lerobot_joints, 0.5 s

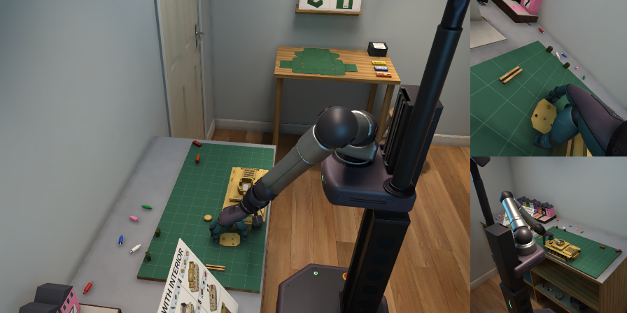R joints -69 62 -37 119 -13 -22 63, 443 217 30, 0 0 -100, 99 11 0, 80, tips 15 -1 124, 23 95 126, 7 94 125, -10 40 66, -21 39 60. Torso joints 800. Base. Camera 291 1112 1010, 12 -81 -58, -99 -15 0
{"j1.pos": -69.0, "j2.pos": 61.5, "j3.pos": -37.5, "j4.pos": 119.4, "j5.pos": -12.7, "j6.pos": -22.2, "j7.pos": 63.0, "grip.pos": 83, "thumb_x.pos": 14.7, "thumb_y.pos": -0.6, "thumb_z.pos": 124.0, "index_x.pos": 23.4, "index_y.pos": 94.6, "index_z.pos": 125.7, "middle_x.pos": 6.6, "middle_y.pos": 94.0, "middle_z.pos": 125.1, "ring_x.pos": -9.9, "ring_y.pos": 40.2, "ring_z.pos": 65.6, "little_x.pos": -21.0, "little_y.pos": 38.9, "little_z.pos": 59.6, "t1.pos": 800.3, "forward.pos": 0.0, "left.pos": 0.0, "turn_left.pos": 0.0}

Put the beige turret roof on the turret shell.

{"j1.pos": -69.0, "j2.pos": 62.1, "j3.pos": -37.4, "j4.pos": 119.2, "j5.pos": -12.3, "j6.pos": -22.4, "j7.pos": 63.0, "grip.pos": 60, "thumb_x.pos": 14.8, "thumb_y.pos": 11.4, "thumb_z.pos": 124.6, "index_x.pos": 23.4, "index_y.pos": 83.6, "index_z.pos": 125.7, "middle_x.pos": 6.5, "middle_y.pos": 81.6, "middle_z.pos": 125.7, "ring_x.pos": -10.1, "ring_y.pos": 41.0, "ring_z.pos": 64.9, "little_x.pos": -20.6, "little_y.pos": 38.9, "little_z.pos": 59.6, "t1.pos": 800.2, "forward.pos": -0.1, "left.pos": 0.0, "turn_left.pos": 0.0}
